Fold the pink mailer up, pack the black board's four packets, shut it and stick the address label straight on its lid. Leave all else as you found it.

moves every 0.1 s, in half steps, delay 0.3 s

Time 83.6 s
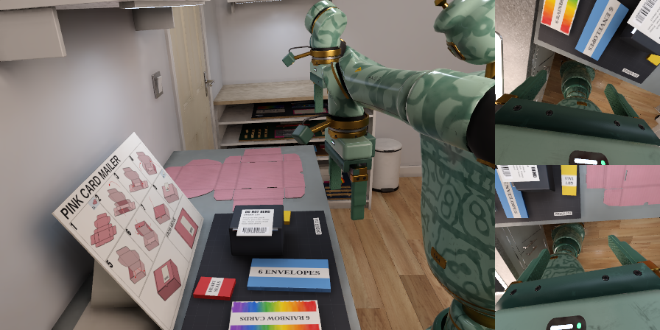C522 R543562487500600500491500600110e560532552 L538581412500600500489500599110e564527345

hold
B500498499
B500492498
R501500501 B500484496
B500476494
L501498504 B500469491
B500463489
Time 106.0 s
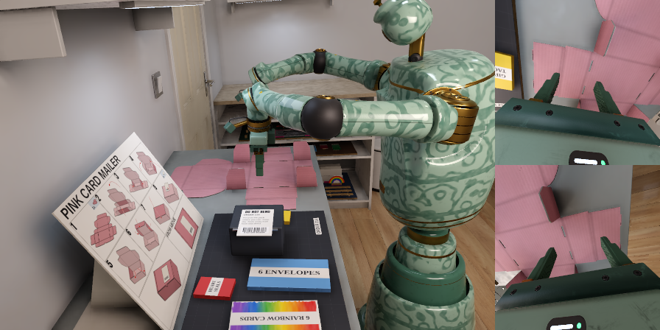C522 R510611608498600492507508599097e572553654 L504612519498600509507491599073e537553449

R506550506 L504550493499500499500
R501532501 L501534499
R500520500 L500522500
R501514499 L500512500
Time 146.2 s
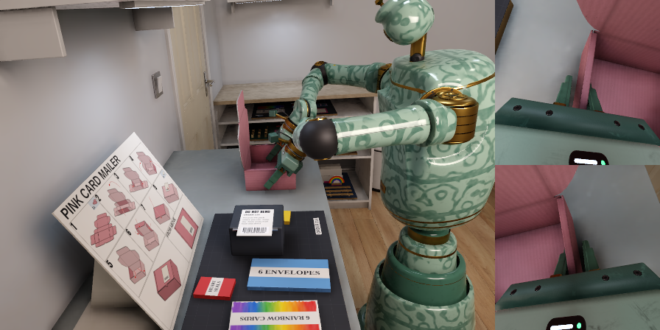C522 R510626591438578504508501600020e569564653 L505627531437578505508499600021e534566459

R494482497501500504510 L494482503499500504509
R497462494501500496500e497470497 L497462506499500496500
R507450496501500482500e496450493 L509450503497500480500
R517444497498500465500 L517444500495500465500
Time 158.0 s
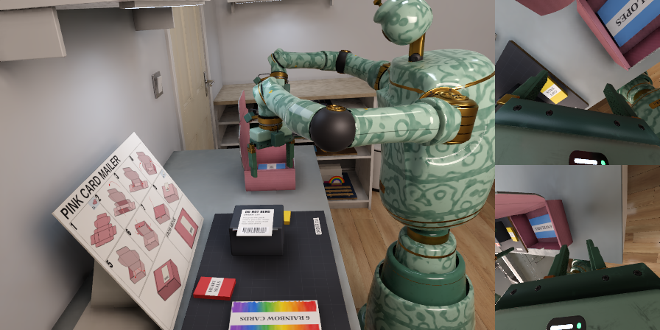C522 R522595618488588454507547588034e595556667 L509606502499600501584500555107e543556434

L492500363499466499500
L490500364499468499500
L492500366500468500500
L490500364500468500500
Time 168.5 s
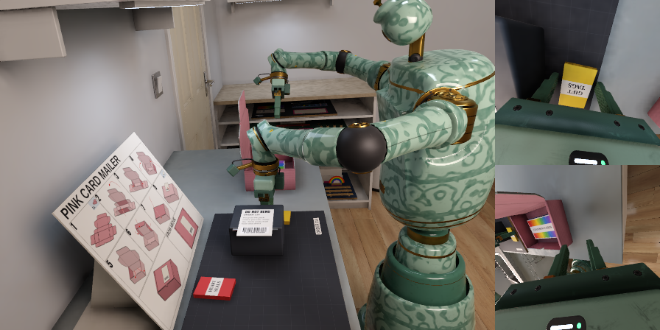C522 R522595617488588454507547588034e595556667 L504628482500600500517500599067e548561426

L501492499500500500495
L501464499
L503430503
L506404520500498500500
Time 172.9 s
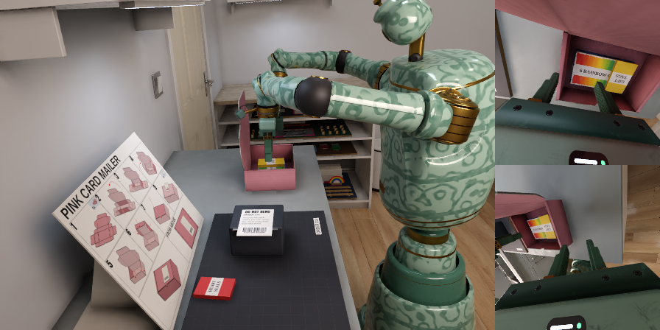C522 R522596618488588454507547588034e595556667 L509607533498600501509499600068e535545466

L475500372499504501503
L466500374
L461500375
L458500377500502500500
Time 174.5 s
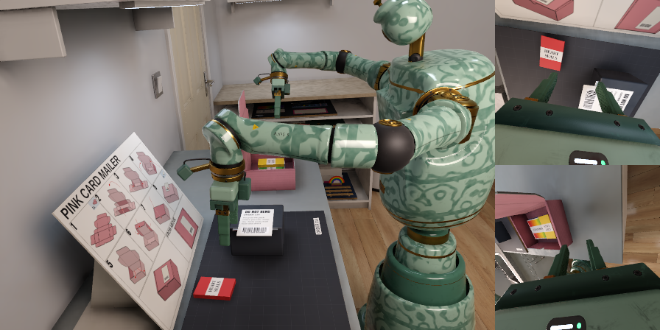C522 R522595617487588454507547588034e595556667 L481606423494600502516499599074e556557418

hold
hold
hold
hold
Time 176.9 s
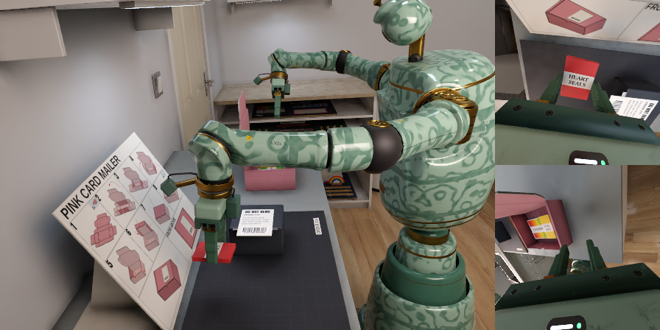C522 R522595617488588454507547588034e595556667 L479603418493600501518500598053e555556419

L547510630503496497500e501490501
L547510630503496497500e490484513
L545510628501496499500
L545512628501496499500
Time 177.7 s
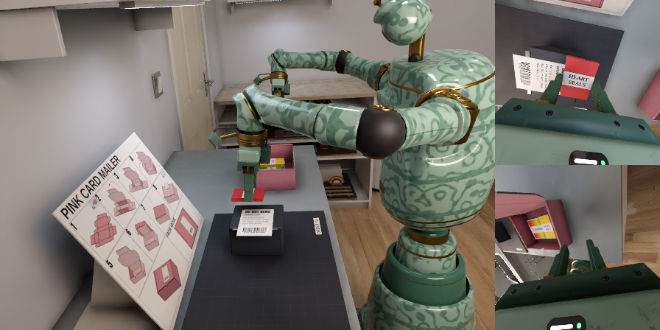C522 R522595617488588454507547588034e595556667 L497603473493600500512501599053e552550423

L544510627
L541510630503498500500
L531510631503498500500
L520512631
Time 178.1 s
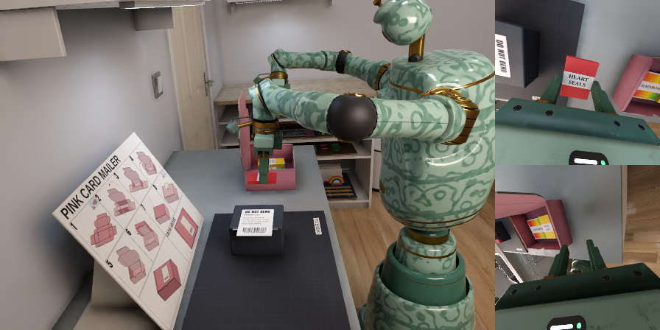C522 R522595617488588454507547588034e595556667 L505605501493600500509501600053e543546438

L513514627
L507516622501500501500
L505512603
L504508576
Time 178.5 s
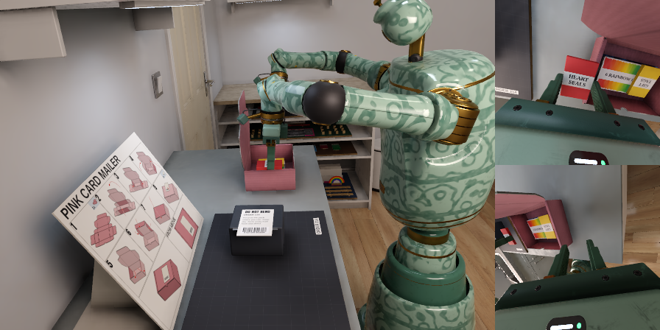C522 R522595618488588454507547588034e595556667 L509607530494600500508500600053e536545462

L502504541
L502502513
L500500500
hold
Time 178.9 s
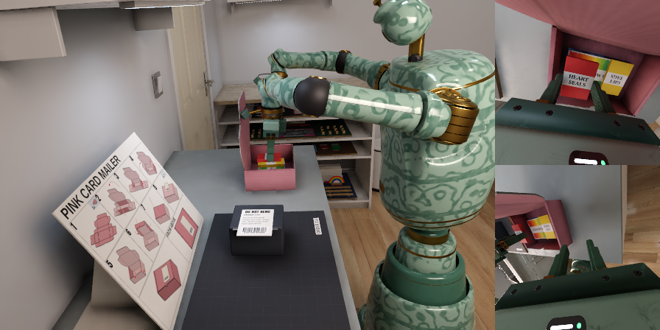C522 R522595618488588454507547588034e595556667 L510610547493600500508500600053e535547478

L500504500
L500534500
L500564500
L500570500
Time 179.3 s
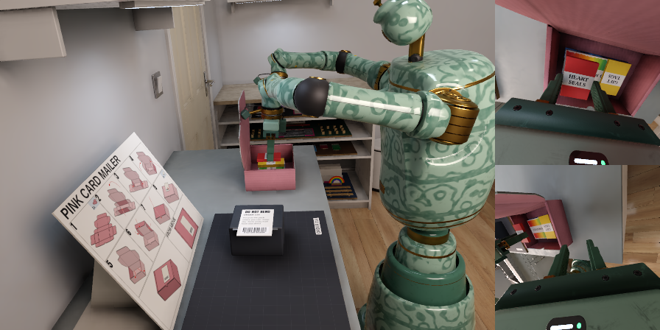C522 R522595618488588454507547588034e595556667 L510610547493600501508500600053e535547478

L501552501
L503528500
L501508499500500500511
hold
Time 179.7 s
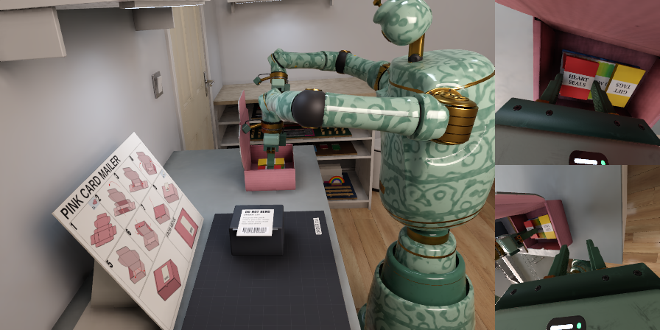C522 R522596618488588454507547588034e595556667 L509624547493600500508500600053e534555479

L501494499
L501458499
R500494497501494501500 L501422496500506500500
R491478489509468506500 L501406482500532500500
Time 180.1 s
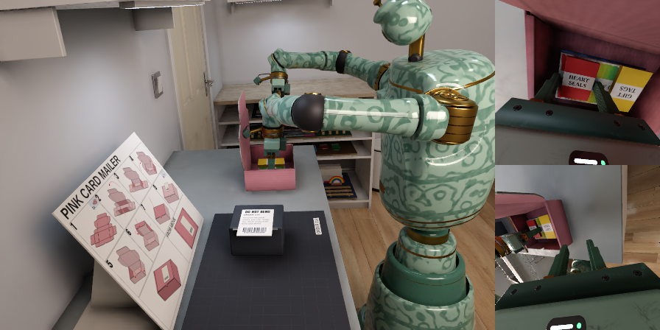C522 R522596618488588454507547588034e595556667 L510624547493600500508500600064e534556479

R480460478517440511500 L501404467500560500495
R473452471520428514500 L498420456499574499500
R471450472521424515500e430462460 L500436452499584499494
R473452473521424515500e437456453 L501444453499586499500
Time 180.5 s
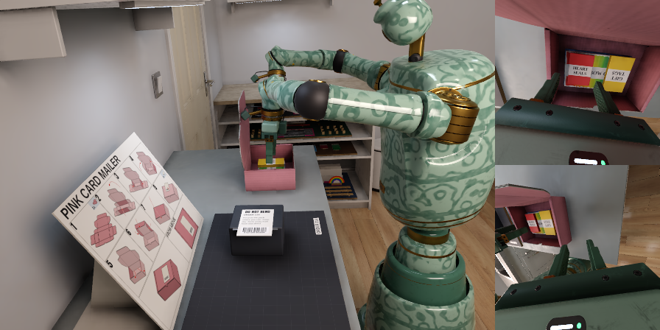C522 R519591615494591458484541590034e588554664 L510606543493600502531500595059e535547473

R471450475521424515500e442462451 L501444453499586499494
R463454475521424515500 L501446453499586499500
R452462475521424515500 L495446453497584500494
R435472475521424515500 L477442455497580500500e501502487
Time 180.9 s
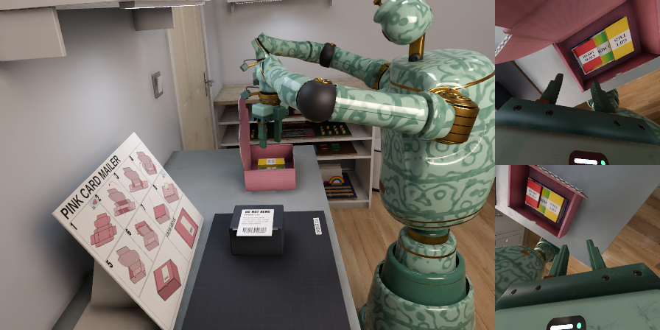C522 R513580609504596473431522569034e574545654 L510592533497600506582499557047e536546463

R428486477520428517500 L453440462499572499495
R442512482514448511500 L422452477499544499500
R466532489510470507500 L405468494499516501500
R486526497504488504500 L428498505499502501500
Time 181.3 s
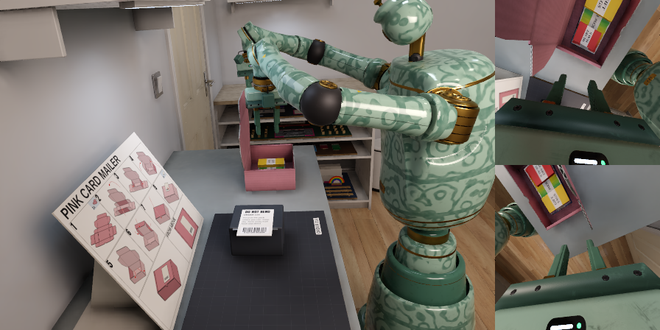C522 R500574604503599490402505521034e560542638 L505579523501600506600499500036e536546460

L458522506
L482520502
L494508500
hold
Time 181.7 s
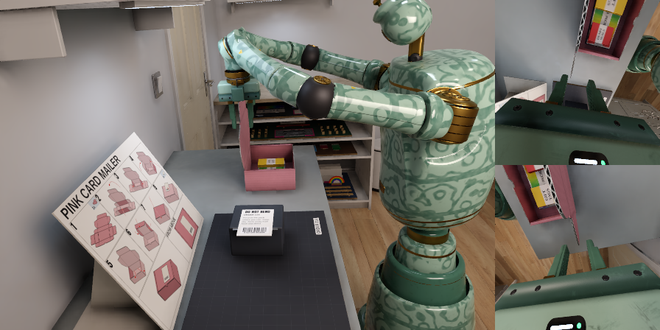C522 R495579602501600495400501507034e556545635 L489578522502600505600498492036e535546470

R501500501
hold
hold
hold
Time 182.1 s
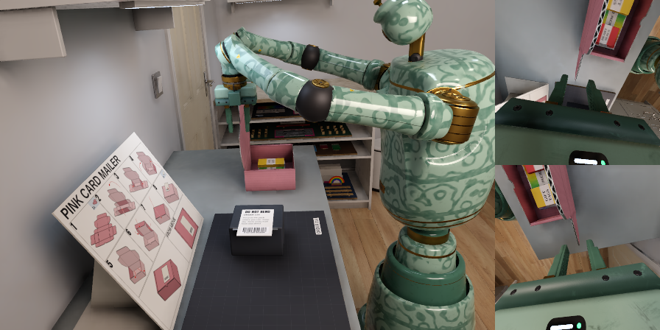C522 R495578602500600495400501508034e556545635 L488579522502600505600499493036e535547471

L503498500
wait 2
L501498499
hold
R500512500 L500510500
R497534497500500497500 L500532500500502497500
R494552494500502497500 L500550500
R497560494 L501560501
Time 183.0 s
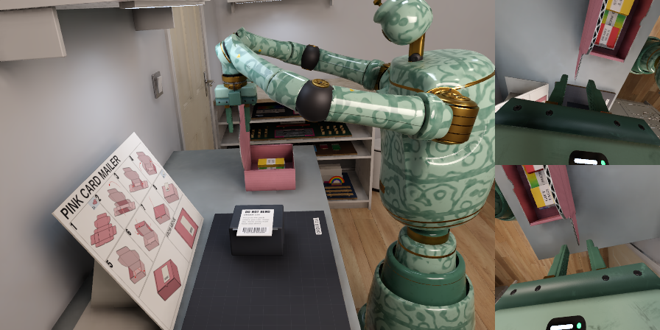C522 R495579602500600495400501508034e556546635 L488579522501600505600499493036e535548470

R503546497 L503546503
R504518499 L501518501
R503502500500500500466 L501502499500500500464
R501498499
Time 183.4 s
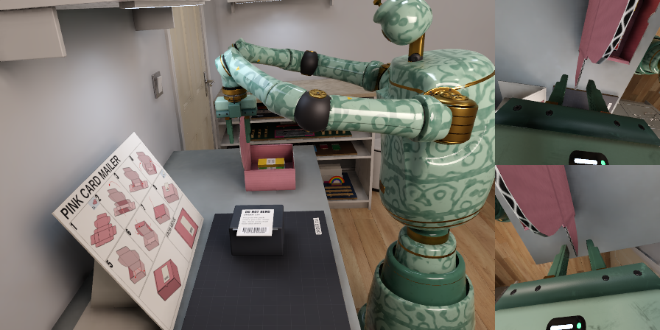C522 R494590601502600495400502509034e555553636 L488591522503600505600497492036e533555469

hold
hold
R511500497500520503500 L513498501501480504500
R532500493500556511500 L534500502502444510500
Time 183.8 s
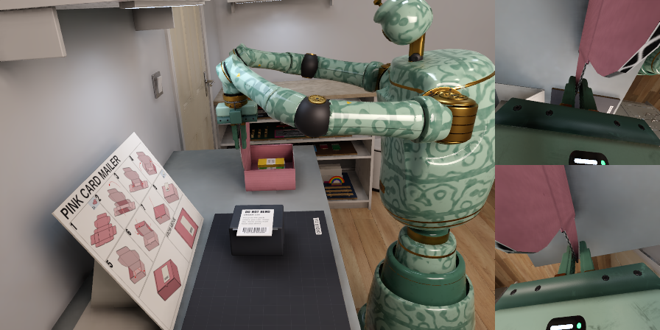C522 R494592601502600495400502509002e555553636 L488592522503600505600497492002e533556469

R547502487499578516500 L548502505504422516500e507488445
R548504480497586517500 L552504509507414515500e507486456
R542506474493588516500 L548508517510412513500
R536508471493588516500 L544508521513412513500
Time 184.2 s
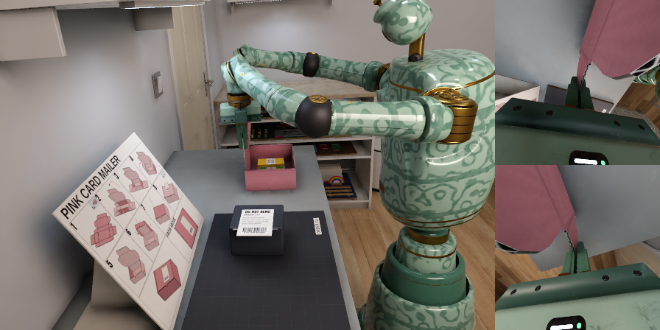C522 R498592600494600496407496535002e561552643 L492592522496600505598503520002e534554461

R534508469490586516500 L540510525516414513500
R528510466487584516500 L534512528519416513500
R521510464486584517500 L529512531521416513500
R514510463483586517500 L523512534523416511500
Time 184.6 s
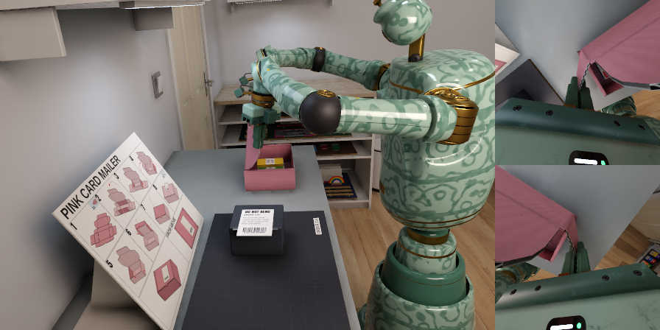C522 R507593595479598498450491586002e567548649 L502594526480598505563510577002e536548457

R514516472486566526500 L521516524520436520500e503482523
R520526488496530538500 L526526508514472534500
R524534498505508547500 L527534498509494545500
R521538501508502547500 L524538496506498545500
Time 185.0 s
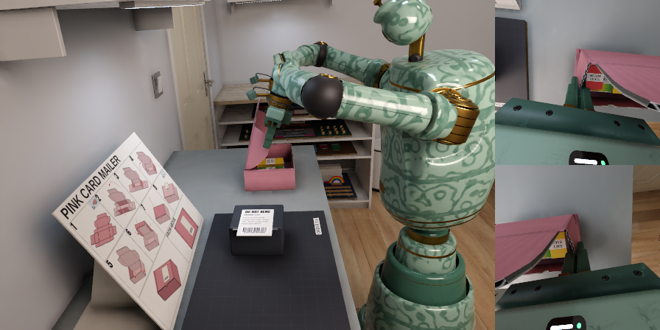C522 R512596587466594502511501599002e567544647 L507596534465594502505500600002e537541462

R516530501506502537500 L518530498506498534500
R506514503503504517500 L510514498504500516500
R499502501503504503518
hold
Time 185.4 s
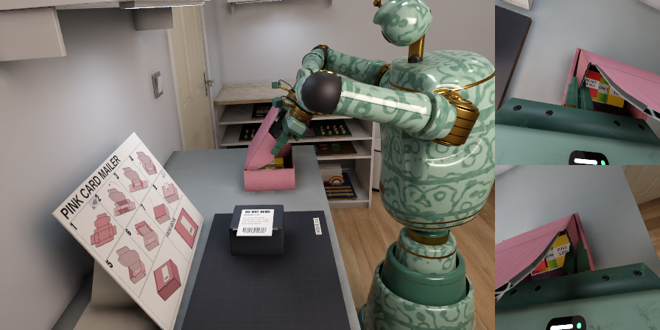C522 R517603585436577505515507599002e569551652 L512603534435576504500495600002e537541465

R500502503501502499500
hold
R508500500500500497500
R523500497500500492500 L500500500
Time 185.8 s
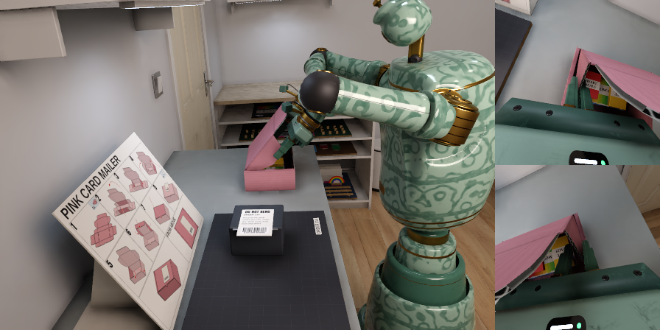C522 R517604585433574506516507598020e569551651 L513604534433574504500494600002e537541465

R535500498500500486500
R542504497498500482500
R538504507498490479500 L500500500501500499500
R527502524500472477500
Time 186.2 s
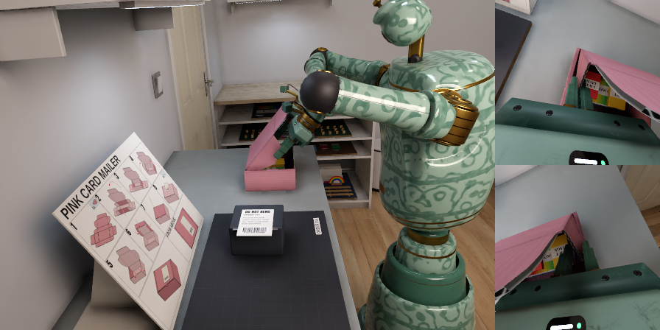C522 R520604585437577506516506598020e570549652 L513604534433574504500494600002e537541465

R517498551500458480500
R511492578500450483500
R494474586500460477500
R468448575494482466500
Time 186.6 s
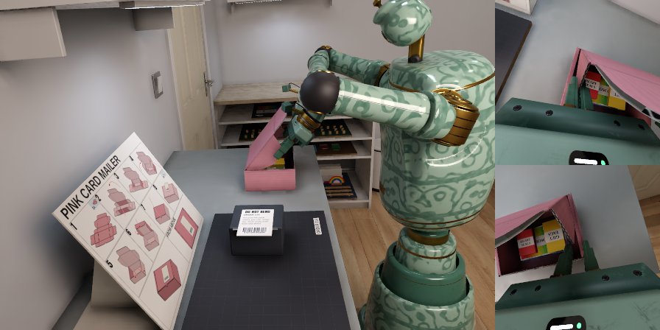C522 R527605589449586498503504600020e581552660 L513604534433574504500494600002e537541465

R441436543491482458528
R419440505493460456500
R412452470491444460540
R415474439490440465532
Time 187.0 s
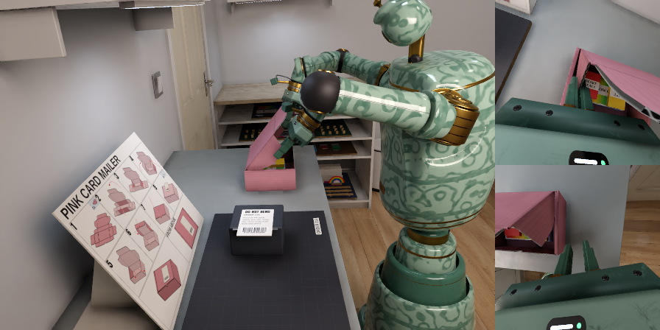C522 R523597606470594484481510598021e588552664 L513604534433574504500494600002e537541465

R424496414488444469528
R440520393490456476500
R457534390493466482504
R467534406494474486500
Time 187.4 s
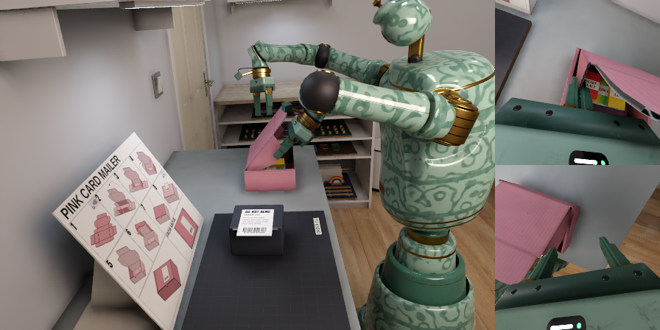C522 R504589598508596472449528581095e560547641 L513604534433574504500494600002e537541465

R477532432496482490503
R491540463
R500536489
R501518499
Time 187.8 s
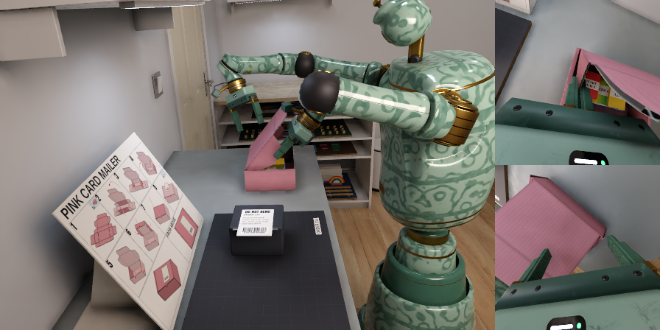C522 R495595577528591470436542565110e546554617 L513604534433574504500494600002e537541465

hold
hold
hold
R500500500
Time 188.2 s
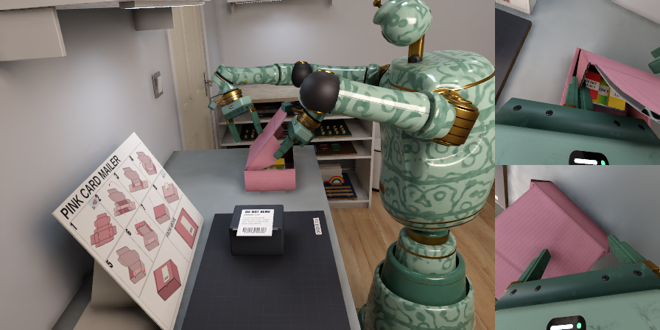C522 R494600575530591470436542564110e545557616 L513604534433574504500494600002e537541465

L500500500501500499518
hold
hold
hold
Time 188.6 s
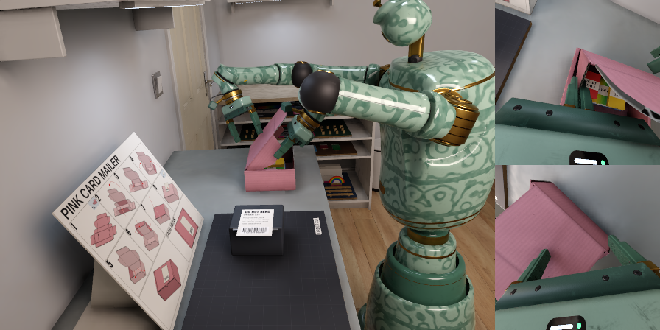C522 R494600575530591470436542564110e545557616 L513604534433574504500494600008e537541465

L506498500
L520494497
L541488495
L569478495499502499500
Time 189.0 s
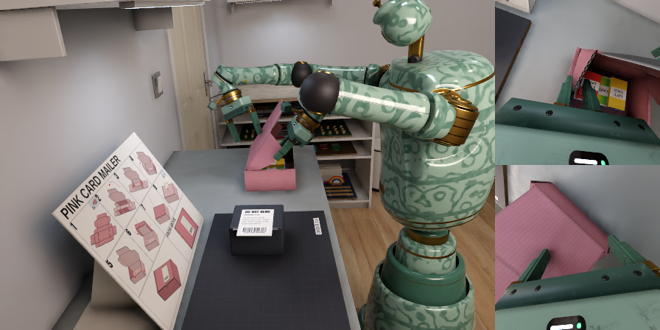C522 R494600575530591470436542564110e545557616 L513604534434575505500494600020e536542464

L590468496496504493496
L600456500491508486500
R504502499 L602448513490510482489e531436531
R516512498 L582452544491510483500e526452551
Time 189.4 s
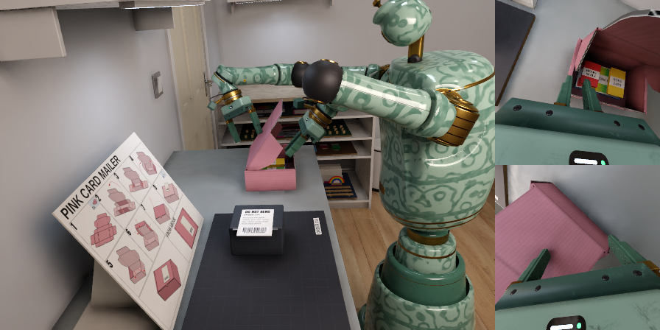C522 R494600575530591470436542564110e545557616 L527600534435576506502494600018e540532468

R525524497e510522532 L555460579493508487495e522468578
R523532500500502500500 L524472604496504493500e518492593
R517532500 L500484612
R516532498 L491490595
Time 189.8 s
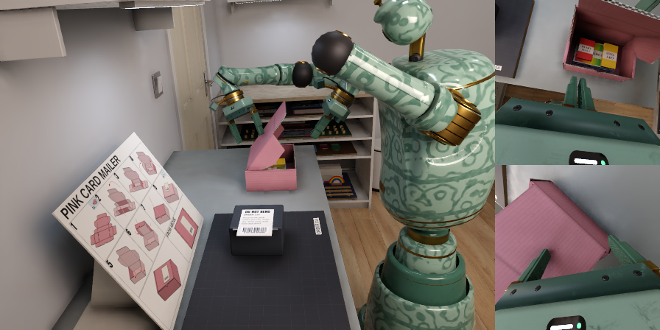C522 R497603574530591470436542564110e546559619 L545589544444583505509500600000e546521479

R516528498 L492490574
R510516498 L496492541
hold
hold
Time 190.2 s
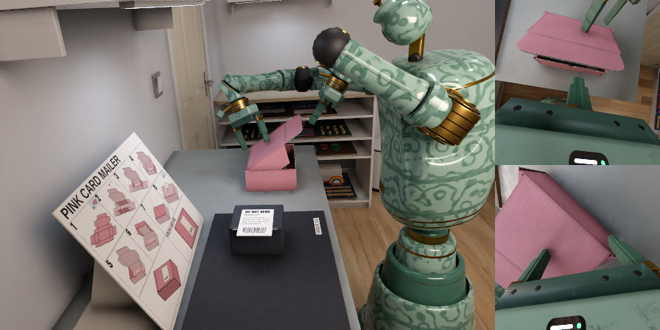C522 R501609574530590470436543564110e548563624 L543586564446584504509501600000e549523497

hold
L487506504
L475510506500498500500
L477512503
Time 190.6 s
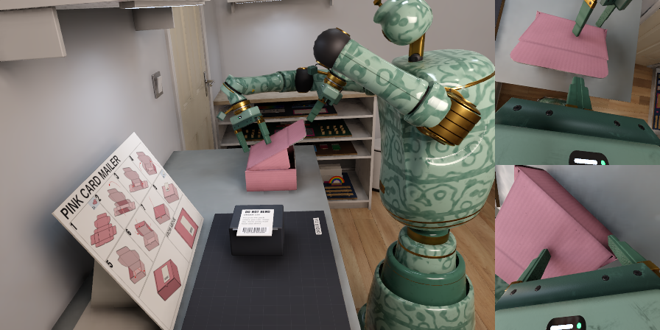C522 R501609574530590470436543564110e548564624 L543586566446584505509500600000e549523498

L487510502
L500516500e492516503
L507526499
L506534500
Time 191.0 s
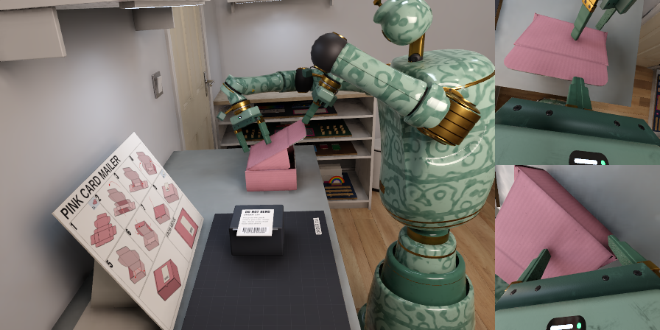C522 R501609574530590470436543564109e548564624 L539588567446584504508500600000e548526498

L503536500
L497538500
L492540500
L483538500
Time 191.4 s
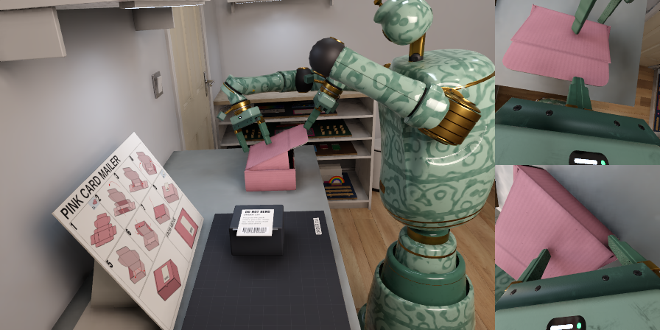C522 R501610574529591470436542564110e548564624 L541595567446584504508500600000e547529500

L476536502501500501500
L469534503
L466530503e484536499
L472520503
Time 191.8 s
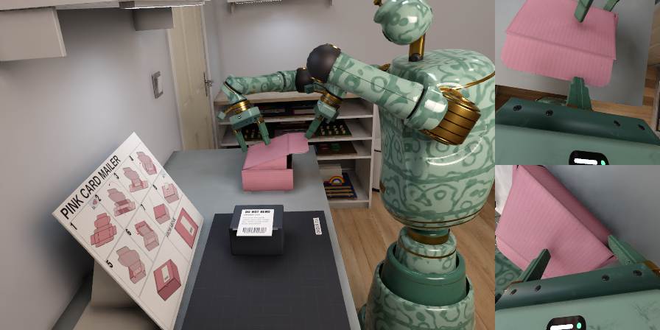C522 R500610575528592471435540564110e548564624 L540603567447585504509500600000e545533501

L479514502
L476510502
L472510503
L470504505
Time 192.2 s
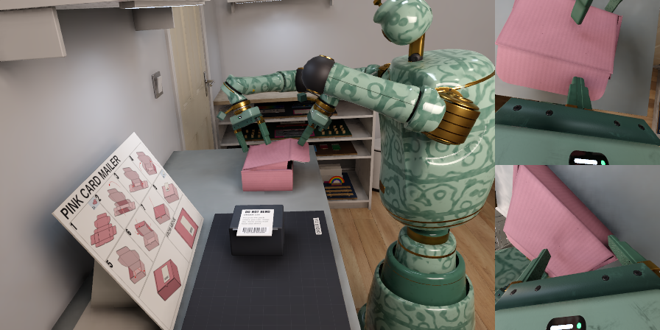C522 R501610574529591471435541564110e548564624 L534608567446584504508500600000e542539500

R503502497 L473500505
R501508499 L487502502
R503516500 L501508499
R503518500 L508510497
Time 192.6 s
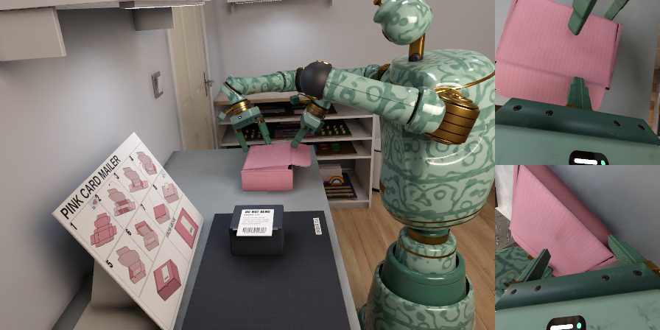C522 R501610574529591471436541564110e548564624 L528609568446584504508500600000e541542499

R501516499 L510510498
R501510499 L508506500
hold
R503500500
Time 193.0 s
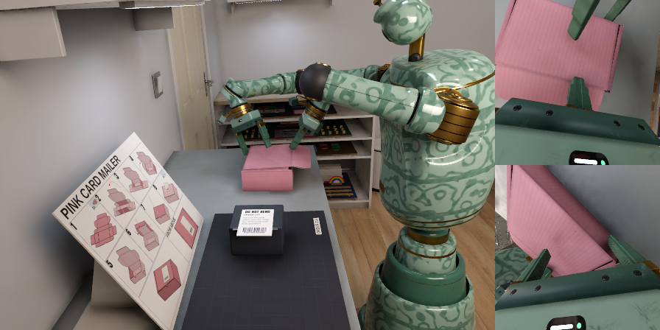C522 R501613574530591470436542564110e548566624 L529611567446584504508500600000e541543499

hold
R503498500 L501494499
R499490501500504500500 L503472497500502500500
R493482501500508500500 L504446499500504500500
R497480500500506500500 L507430496500506500500
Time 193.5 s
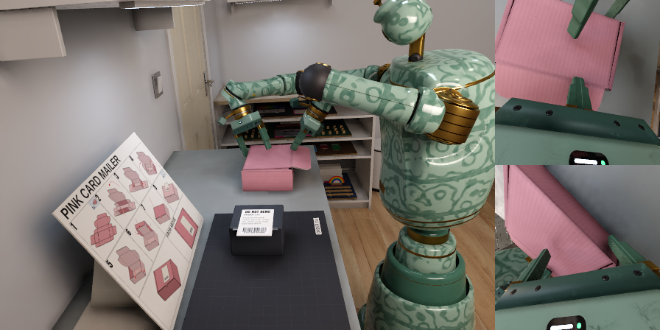C522 R501614574530591470436542564110e548566624 L529611567446584504508500600000e541542499

R501482499 L514426494500506500500e510458482
L531434491e515458490
L547446490e521454496
L555462490e524456501
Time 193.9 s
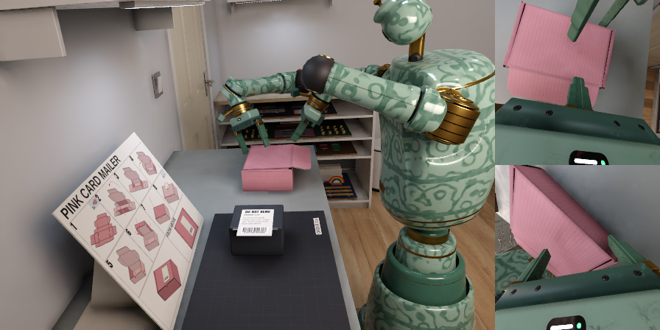C522 R500611574528591469439542567110e548564624 L530599567446584507512500599000e542534496

L552474490499500501500e521464504
R503498500 L532490493e513480504
L511498497
hold
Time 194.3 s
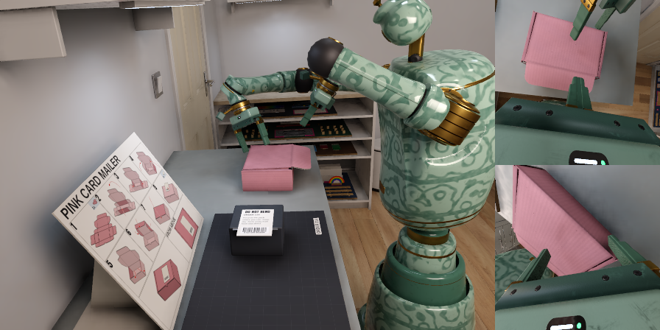C522 R500610574529591469439542567110e548564624 L541588565446584507513500599000e547525496

hold
hold
hold
hold
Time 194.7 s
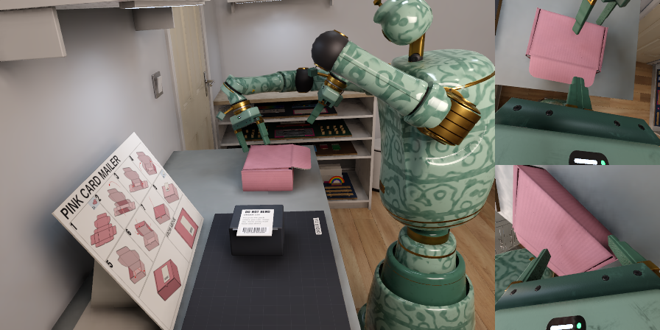C522 R500610574529591469439542567110e548564624 L543587564446584507513500599000e548524496

R501498499
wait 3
R493496485497500497500 L511528491498500487500
R486496466494500494500 L522558483495500473500
R485498455494500494500 L525574474495500465500
R491498455494500494500 L525582474495500462500e460574481
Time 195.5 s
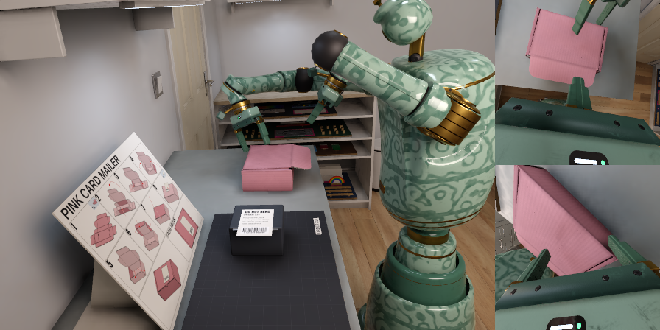C522 R500609573529590468439543566110e547564623 L544590564449586506513500599000e547525495

R494496458493500496500 L515584484494500466500
R497498463493500496500e491514466 L503578494497500472500
R503498475e496514482 L497564500498500479500
R507500487499502499500 L494546500498500484500
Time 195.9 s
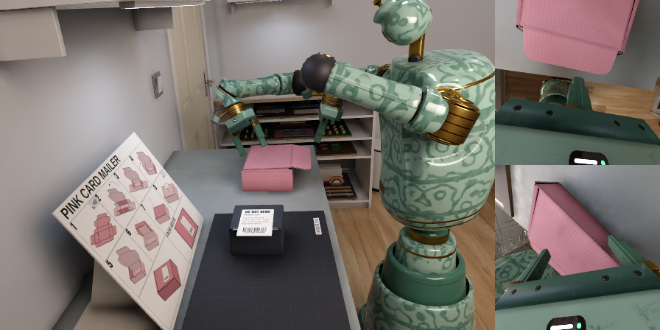C522 R497609563533587464441549564110e544564613 L549608559474596503513500599000e539540492

L490524502
R503498500500500500500 L486504503
L487498502500500500500
L490498502
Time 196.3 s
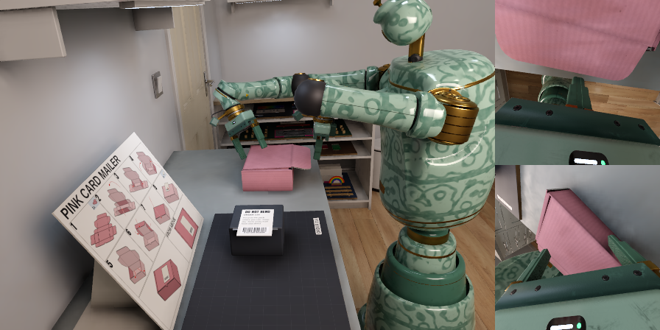C522 R498609560535586462442551563110e544566611 L547619559486599502513500599000e536551490

L492494503
L490486502
L483478503
L475476503
